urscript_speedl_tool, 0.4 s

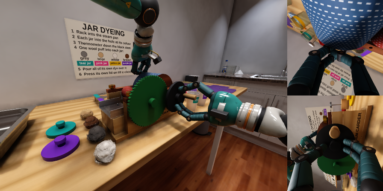R 128 111 326, -63 0 78, 0 100 0, 42, tips 0 -30 146, 12 29 147, -12 29 146. L -16 41 479, -9 75 66, -70 42 -57, 0, tips 0 -3 137, 12 -3 147, -12 9 143. Base. Head 0 17. Camera 1083, 0 30 96, 100 0 0

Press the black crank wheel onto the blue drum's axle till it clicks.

speedl(in_tool([0.000, 0.000, 0.000, 0.00, 0.00, 0.00]), a=5) # right
rq_move(189) # right
set_thumb([0.000, 0.014, -0.001]) # right
set_index([0.000, -0.014, -0.001]) # right
set_middle([0.000, -0.010, 0.000]) # right
speedl(in_tool([0.000, 0.000, 0.000, 0.00, 0.00, 0.00]), a=5) # left
rq_move(255) # left
set_thumb([0.000, 0.000, 0.000]) # left
set_index([0.000, 0.000, 0.000]) # left
set_middle([0.000, 0.000, 0.000]) # left
set_base([0.000, 0.000, 0.000])
set_head([0.00, 0.00])
